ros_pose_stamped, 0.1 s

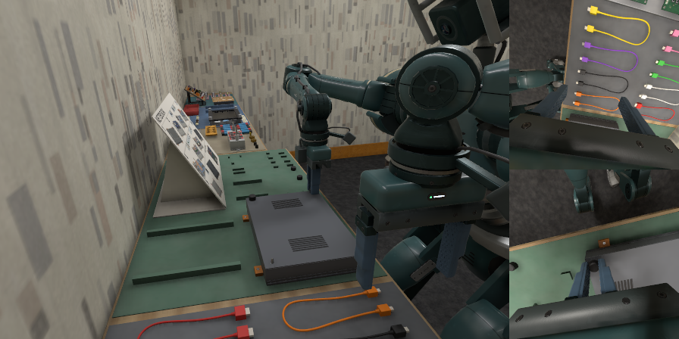R 326 -130 56, 1 0 -100, 0 100 0, 17. L 366 315 159, 0 -1 -100, 100 -1 0, 90. Base. Camera 570 576 407, -12 -92 -37, -99 15 -5
right_pose: {position: {x: 0.3258, y: -0.1296, z: 0.0556}, orientation: {x: 0.001, y: 1.000, z: 0.001, w: 0.004}}
right_gripper: {position: 0.0167}
left_pose: {position: {x: 0.3664, y: 0.3145, z: 0.1591}, orientation: {x: 0.711, y: 0.703, z: -0.003, w: 0.005}}
left_gripper: {position: 0.0900}
base: {forward: 0.0000, left: 0.0000, turn_left: 0.000}

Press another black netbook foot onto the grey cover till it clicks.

right_pose: {position: {x: 0.3259, y: -0.1296, z: 0.0546}, orientation: {x: 0.001, y: 1.000, z: 0.004, w: 0.001}}
right_gripper: {position: 0.0297}
left_pose: {position: {x: 0.3665, y: 0.3145, z: 0.1587}, orientation: {x: 0.711, y: 0.703, z: -0.003, w: 0.005}}
base: {forward: 0.0001, left: 0.0000, turn_left: 0.000}
